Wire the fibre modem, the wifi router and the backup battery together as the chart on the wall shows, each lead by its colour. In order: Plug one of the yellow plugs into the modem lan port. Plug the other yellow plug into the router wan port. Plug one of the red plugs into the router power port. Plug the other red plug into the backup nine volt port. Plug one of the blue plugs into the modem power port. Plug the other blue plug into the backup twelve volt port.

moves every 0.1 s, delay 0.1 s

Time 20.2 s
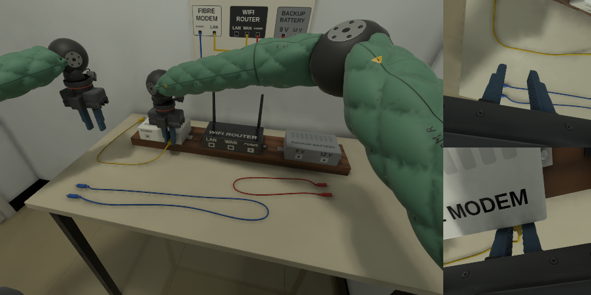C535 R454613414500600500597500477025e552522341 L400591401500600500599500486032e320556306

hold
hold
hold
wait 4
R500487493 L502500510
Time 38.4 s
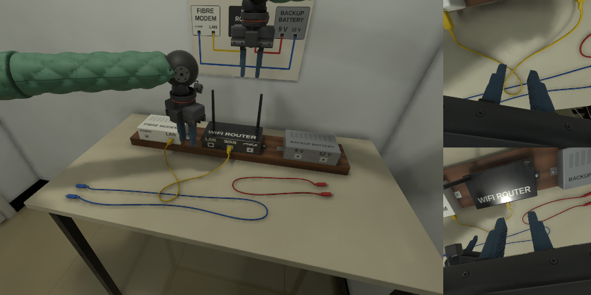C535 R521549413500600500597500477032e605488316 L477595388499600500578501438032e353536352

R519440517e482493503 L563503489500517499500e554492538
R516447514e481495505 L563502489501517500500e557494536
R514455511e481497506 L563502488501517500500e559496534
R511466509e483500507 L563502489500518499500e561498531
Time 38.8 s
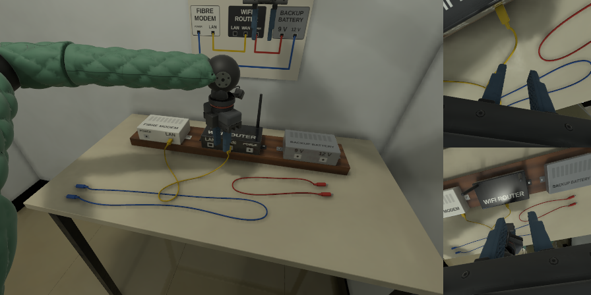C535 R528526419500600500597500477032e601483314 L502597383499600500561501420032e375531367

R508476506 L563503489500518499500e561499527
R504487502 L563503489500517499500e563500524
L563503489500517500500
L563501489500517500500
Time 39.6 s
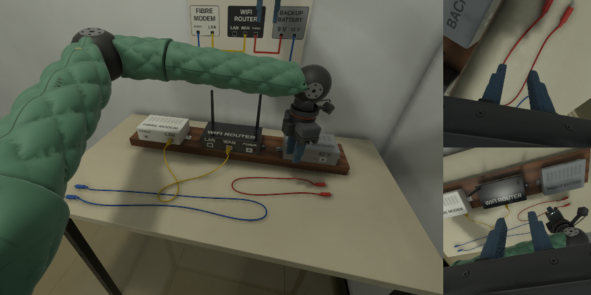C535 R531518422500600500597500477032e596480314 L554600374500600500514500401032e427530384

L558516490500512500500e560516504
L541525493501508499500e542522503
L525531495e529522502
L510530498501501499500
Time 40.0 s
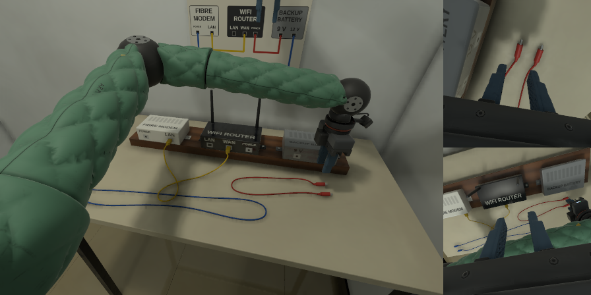C535 R530518422500600500597500477032e596480314 L574609371500600500499500400032e449534385

L503521499
L499511500500500500500
hold
hold
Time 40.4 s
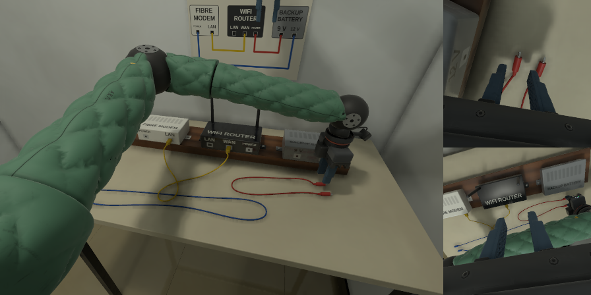C535 R530518422500600500597500477032e596480314 L576617371500600500498500400032e453539385

hold
hold
hold
L500498499
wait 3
L500510499
L500520499
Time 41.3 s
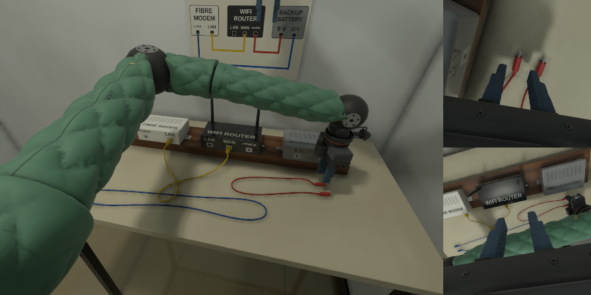C535 R530518422500600500597500477032e596480314 L576616371500600500498500400032e453539385

L500521499
L501514499
L500507499
hold
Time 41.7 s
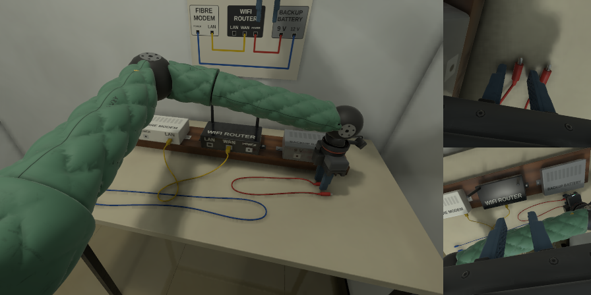C535 R530518422500600500597500477032e596480314 L576624371500600500498500400032e454543386

hold
L501498499500501500468
hold
L501499499500500500500
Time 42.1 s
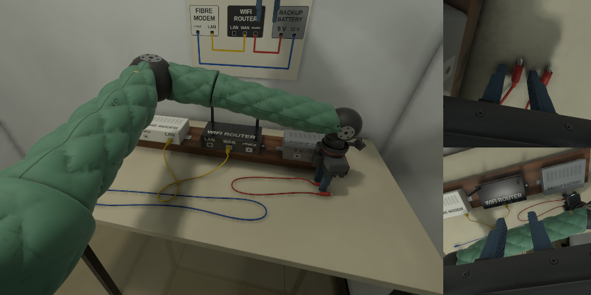C535 R530518422500600500597500477032e596480314 L576625371500600500498500400032e454544386

hold
hold
hold
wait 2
L500487499e500497500
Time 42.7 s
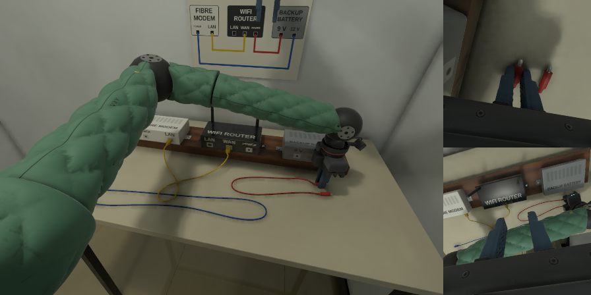C535 R530518422500600500597500477032e596480314 L576625371500600500498500400011e454544386

L499473499500498500500e499488499
L495458500500491500500e494480498
L488452500500482500500e486480498
L476456503500475500500e475480498
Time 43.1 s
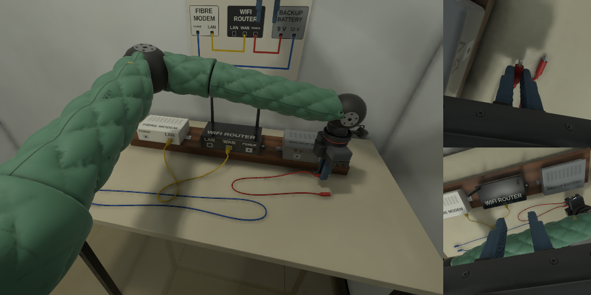C535 R530518422500600500597500477032e596480314 L575613371500600500507500400011e452538385

L463467505500471500500e465484498
L454482507500469500500e456492498
L449492508500469501500e453497497
L448499508499469501500e452502496
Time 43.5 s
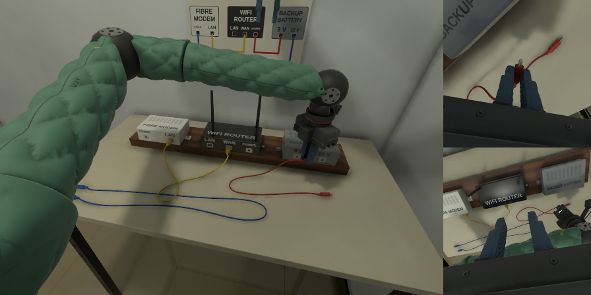C535 R530518422500600500597500477032e596480314 L559602374501600501547500412011e437529384

L448500509500468501500e451502494
L449500508500469500500e451502492
L450501508500469500500e453503490
L450505513500468501500e453508490
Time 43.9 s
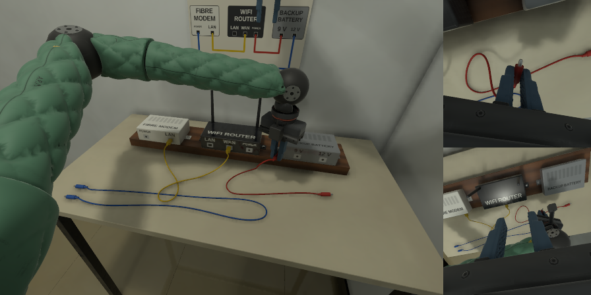C535 R531518422500600500597500477032e597480314 L537602378501600501581500441011e416528381

L455510518500470501500e459510490
L469515523500479500500
L484519524500488500500
L496517521500495501500
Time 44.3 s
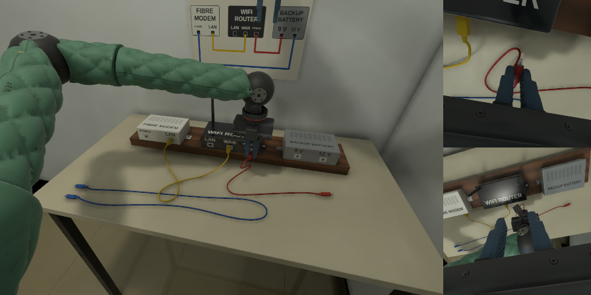C535 R531518422500600500597500477032e597480314 L522608387501600500597499474011e398530377

L502513515
L503506508
L501501501
hold
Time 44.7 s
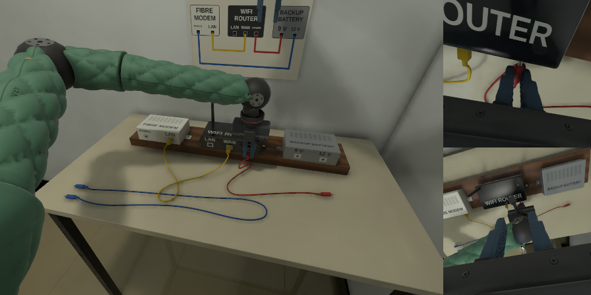C535 R531518422500600500597500477032e597480314 L521613392500600500597500477011e398534378

hold
hold
hold
hold
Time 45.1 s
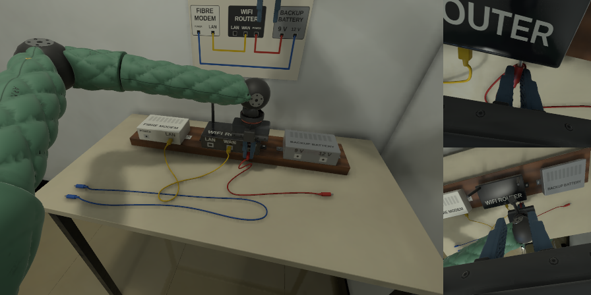C535 R531518422500600500597500477032e597480314 L521613392500600500597500477011e398534378

L502498499
hold
hold
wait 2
L501498501
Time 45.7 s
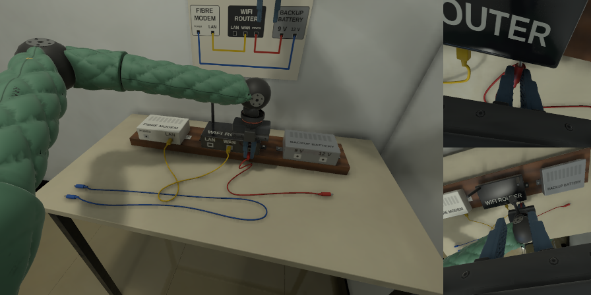C535 R531518422500600500597500477032e597480314 L522613393500600500597500477011e399534378

L501498503
L501499504
L501499504
L502498504
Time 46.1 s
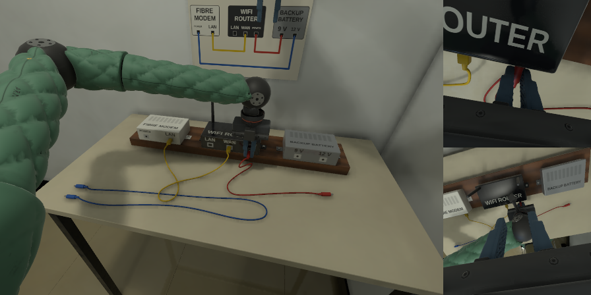C535 R531518422500600500597500477032e597480314 L522613394500600500597500477011e399534378

L502498503
L502498504
L502498504
L503498505e505501502
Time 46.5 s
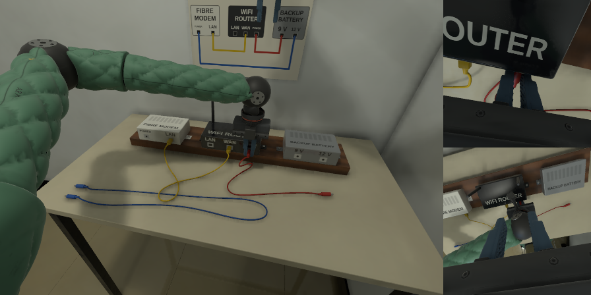C535 R531518422500600500597500477032e597480314 L522613396499600499597500477011e400534379

L503498506
L503498507
L503498507
L503498506
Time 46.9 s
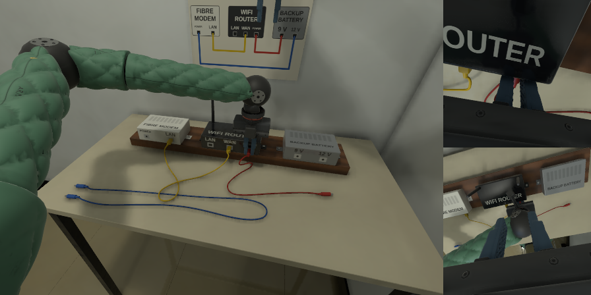C535 R531518422500600500597500477032e597480314 L522613398499600499597501477011e401534379

L503498507
L501499499501500500500
hold
hold
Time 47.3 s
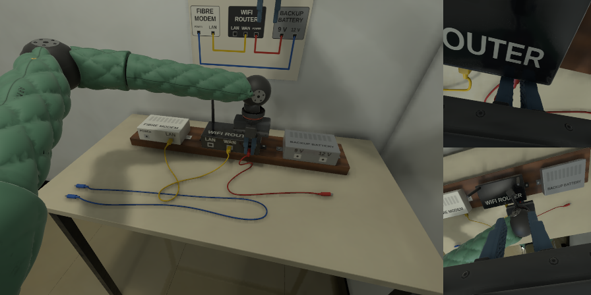C535 R531518422500600500597500477032e597481314 L523613398499600499597501477011e401534379

L501498498
L501498498501500499500
hold
hold
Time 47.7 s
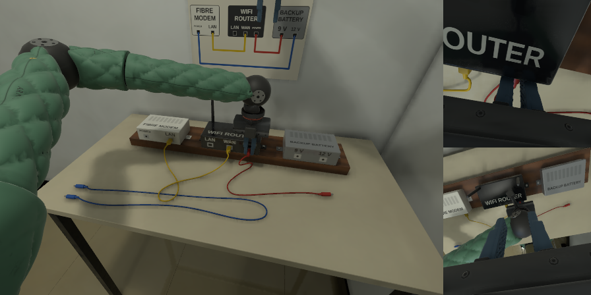C535 R531518422500600500597500477032e597480314 L522613397499600500597501477011e400534378

hold
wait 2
L501498498501500500521
hold
hold
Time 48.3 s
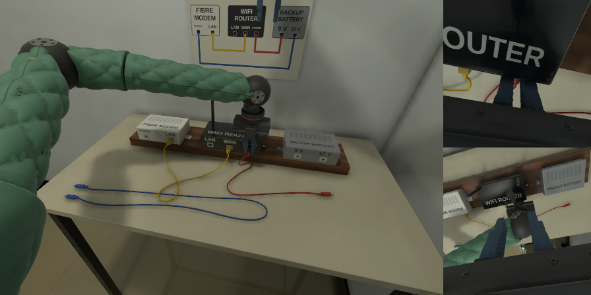C535 R531518422500600500597500477032e597480314 L522613397500600501597501477013e400534378

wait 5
L500498499
hold
hold
L501487493
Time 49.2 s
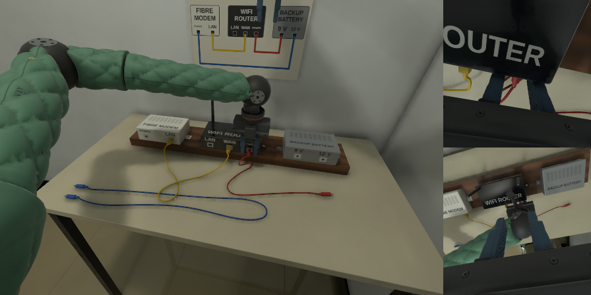C535 R531518422500600500597500477032e597480314 L522613397500600501597500477032e400534378

L504475486500502500500
L518470476500512500500e515490503
L533474468500524500500e531492508
L545484466500532500500e543494511
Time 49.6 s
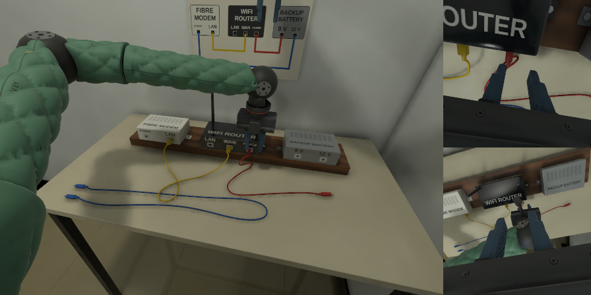C535 R531518422500600500597500477032e597480314 L527604390500600501594500466032e402530378

L549493469499535500500
L551497470499536500500
L550498471500536500500e553506510
L550499470500536500500e554506508
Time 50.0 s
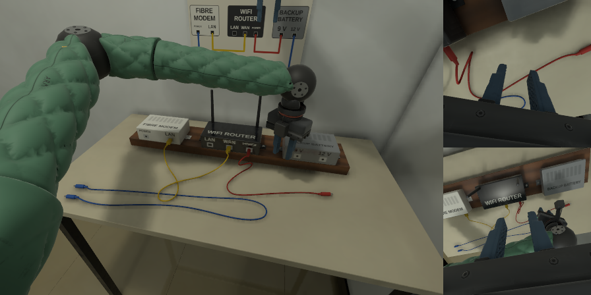C535 R531518422500600500597500477032e596480314 L547601378500600500566500425032e420528382

L552500469500536500500e556509507
L551505470500536500500e555512505
L548511472500535499500e552515503
L536522479500526499500
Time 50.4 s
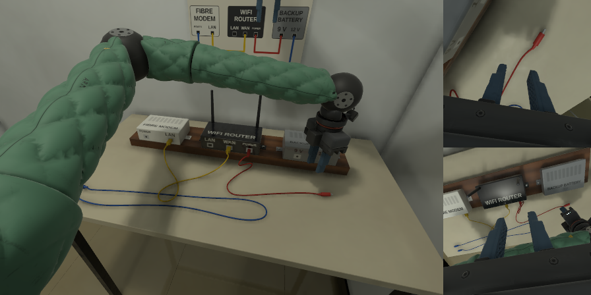C535 R530518422500600500597500477032e596480314 L567603366499600500519500402032e442530385

L523529486500517499500
L509529493500508500500
L503523497
L500512499
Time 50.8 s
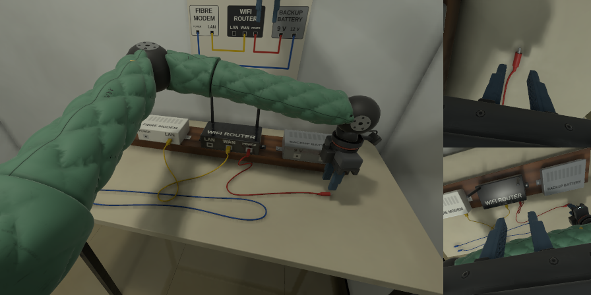C535 R530518422500600500597500477032e596480314 L576614361500600499497499400032e454537385

hold
hold
hold
L501510499e502508501
L501520499e505513501
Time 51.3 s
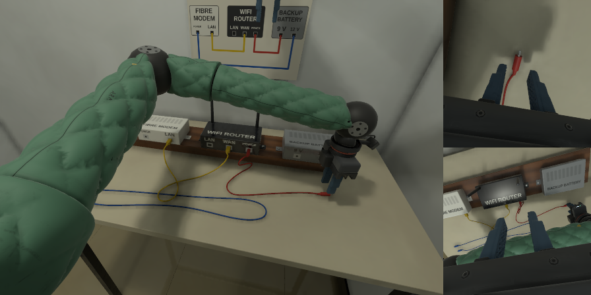C535 R530518422500600500597500477032e596480314 L576616361500600500497500400032e454539385

L501522499501500500500
L501514499
L500507499
hold
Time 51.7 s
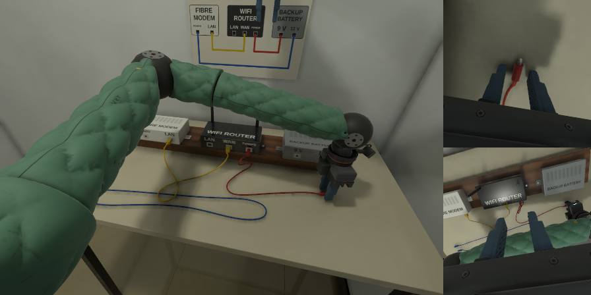C535 R530518422500600500597500477032e596480314 L576624361500600500497500400032e456542386

hold
L500499499500500500468
hold
hold
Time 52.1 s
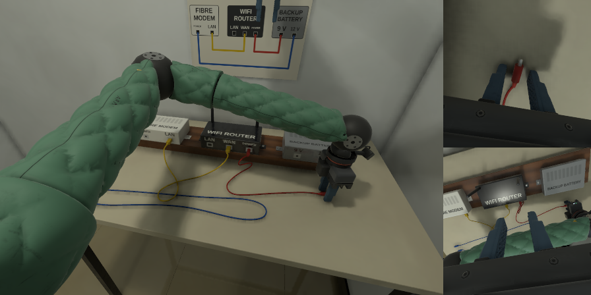C535 R530518422500600500597500477032e596480314 L576625361500600500497500400032e456543386

hold
hold
hold
L501487499
L500474499500498500500
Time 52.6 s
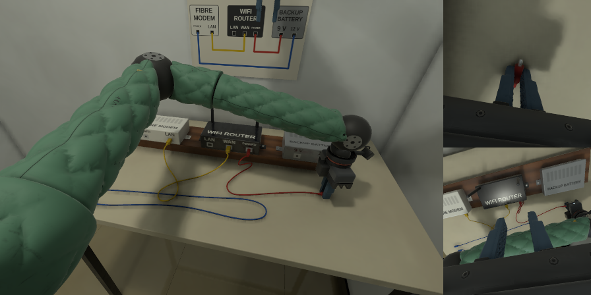C535 R530518422500600500597500477032e596480314 L576625361500600500497500400011e455543386

L499464499500487500500e496485499
L497462500500475500500e496482498
L494463503500468500500e492482498
L490469505500466500500e489485498
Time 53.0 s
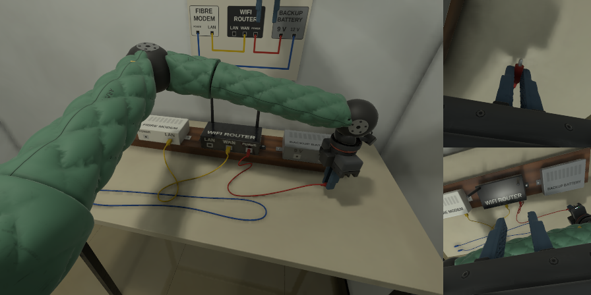C535 R530518422500600500597500477032e596480314 L575613361500600500515500401011e454536385

L484476509500466500500e482489499
L478484512500466500500e478492499
L475492516500465500500e474497500
L475500517499465500500e477501500
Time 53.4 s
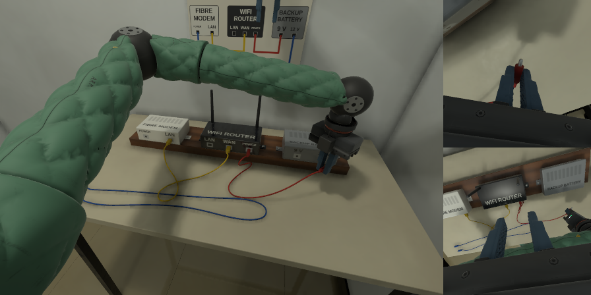C535 R530518422500600500597500477032e596480314 L569603365500600501561500421011e445528384

L479507520499465501500
L484512522500467501500
L491515523501473501500
L497517522501482500500
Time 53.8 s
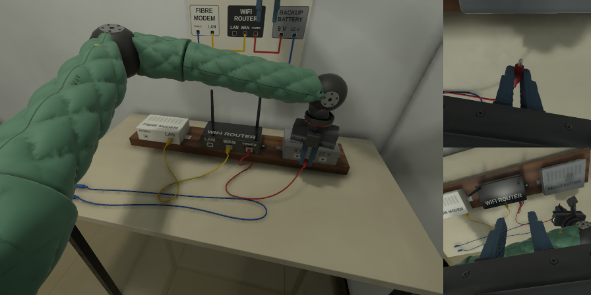C535 R530518422500600500597500477032e596480314 L560605374500600500592500460011e437528384

L501516519500490500500e504513503
L503512514e505510502
L503506508e505509502
Le503508502
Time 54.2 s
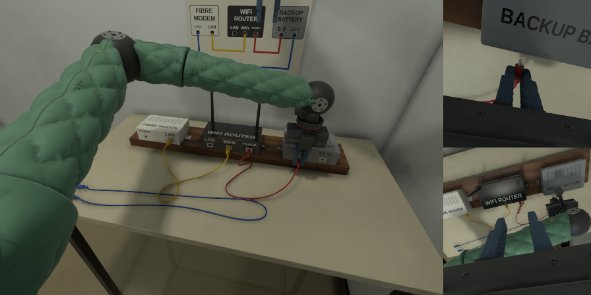C535 R530518422500600500597500477032e596480314 L560612382500600499597500477011e436531384

L500498499501500500500
hold
hold
L501498499
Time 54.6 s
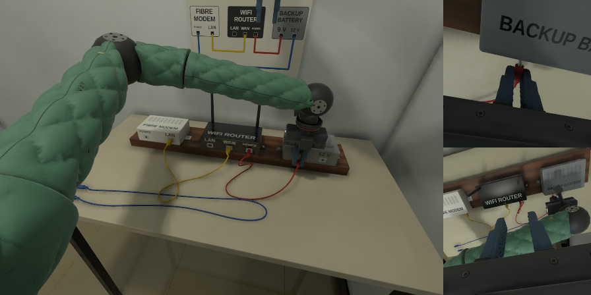C535 R530518422500600500597500477032e596480314 L560613383500600500597500477011e436532385

L502498501
L502498503
L501499503
L501499503
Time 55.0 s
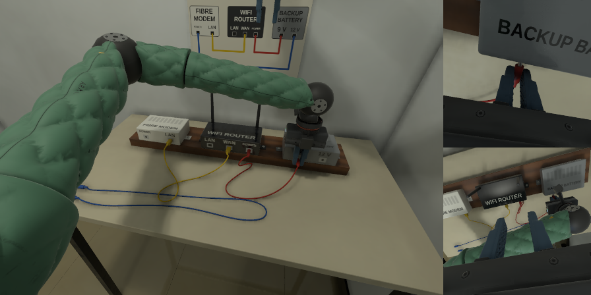C535 R530518422500600500597500477032e596480314 L560613384500600500597500477011e437532385

L501499504
L502498504
L502498503
L502498504
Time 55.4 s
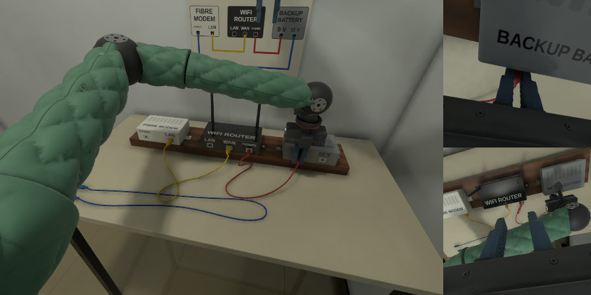C535 R530518422500600500597500477032e596480314 L560613386500600500597500477011e437533385

L502498505
L502498506
L502498507
L503498508
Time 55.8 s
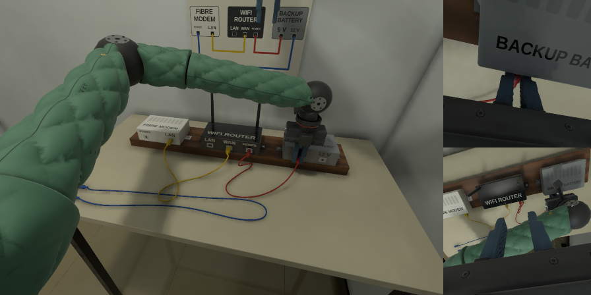C535 R530518422500600500597500477032e596480314 L561613387499600499597501477011e437533385

L503498507
L503498507
L500499499500500500500
L500499499501500499500
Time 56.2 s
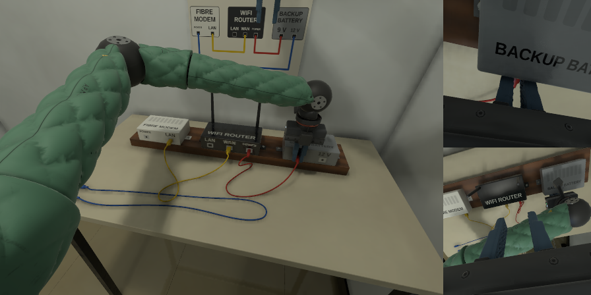C535 R530518422500600500597500477032e596481315 L561613389499600498597501477011e438534386

hold
hold
hold
hold
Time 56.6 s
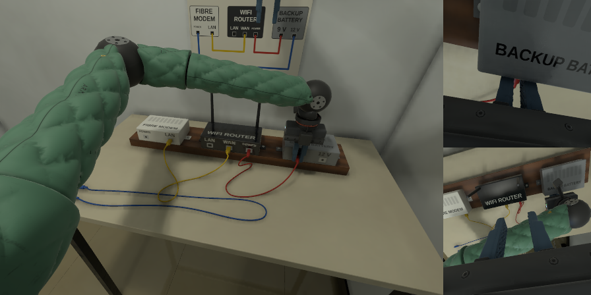C535 R530519422500600500597500477032e596480314 L561613388500600499597500477011e437534385

L500498498501500500500
hold
L500498497501500500500
hold
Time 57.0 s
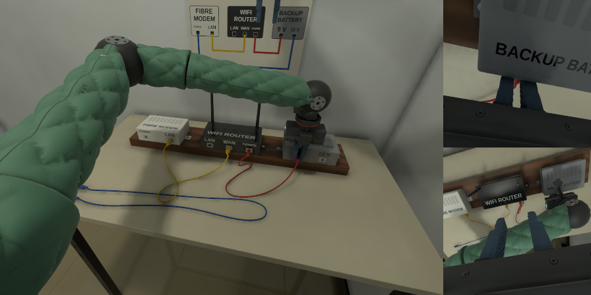C535 R530518422500600500597500477032e596480314 L561613388500600500597500477011e437534385

hold
L500498498
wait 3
L500498498500500500522
hold
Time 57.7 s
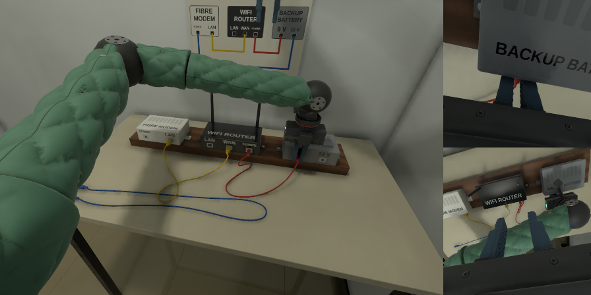C535 R530518422500600500597500477032e596480314 L561613388500600500597500476011e437534385

hold
hold
hold
hold
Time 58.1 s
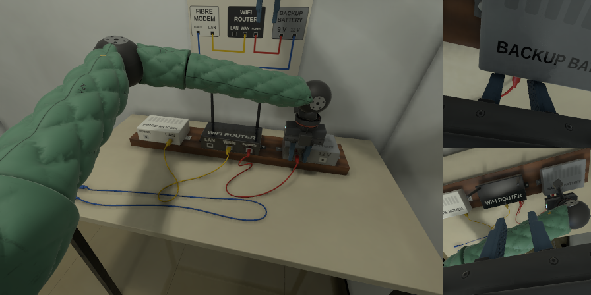C535 R530518422500600500597500477032e596480314 L561613388500600500597500476033e437534385

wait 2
L498487493
L493476488500499500500
L476470485500497500500
L458473485500494500500e461489494
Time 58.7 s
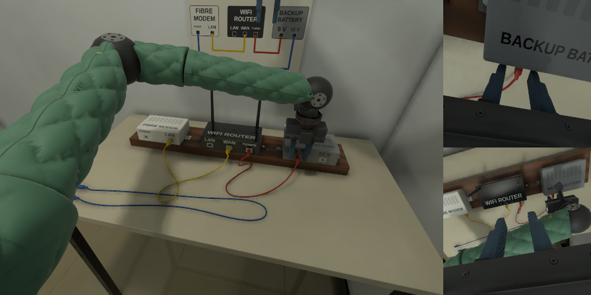C535 R530518422500600500597500477032e596480314 L559609386500600500597500477033e435532384

L445483488500489500500e450491491
L440492491500484501500
L438498493499482501500
L439498494499481500500
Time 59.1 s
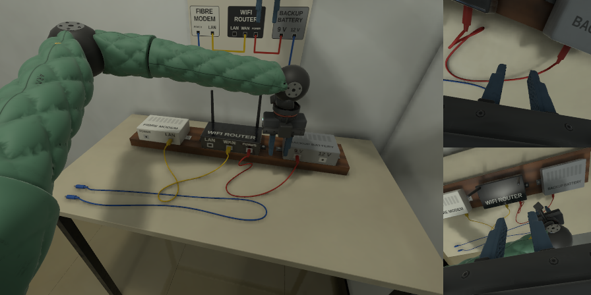C535 R530518422500600500597500477032e596480314 L539601381500600501600500492033e414526381

L438499494500480500500e440505481
L437499493500480501500e442505478
L439498493500481501500e445508476
L439499494499480501500e444511473
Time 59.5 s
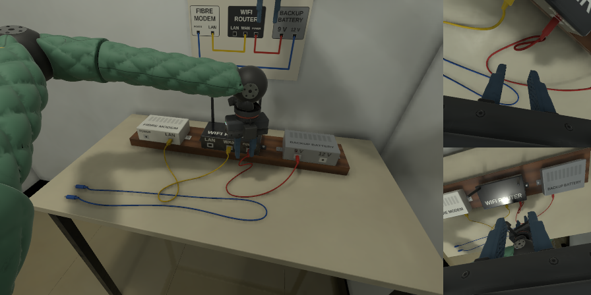C535 R531518422500600500597500477032e597480314 L513601379501600501598499520033e388528373

L437499494499480501500e441511468
L438499494500481501500e445514466
L440499494500481500500e445516462
L440499494500481500500e448518459
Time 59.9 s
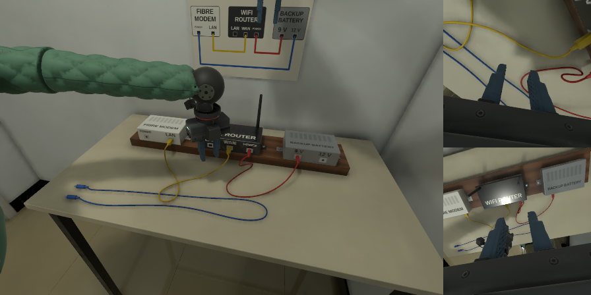C535 R531518422500600500597500477032e597480314 L490602378500600500590500543033e363532359

L439498494500480501500e449519456
L438498494500480501500
L438498494500481501500
L439499494500481501500
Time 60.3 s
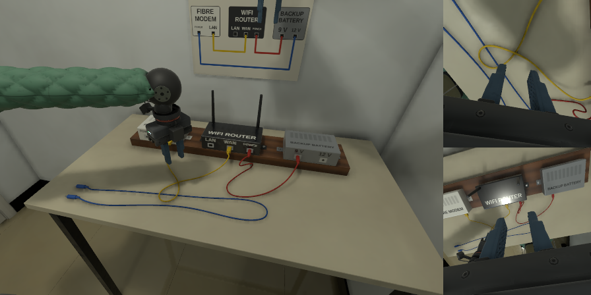C535 R531518422500600500597500477032e598481314 L461602376501600500572499570033e341540340

L440498494500481501500
L440498494500481501500
L439498494500481500500
L438499494500480500500
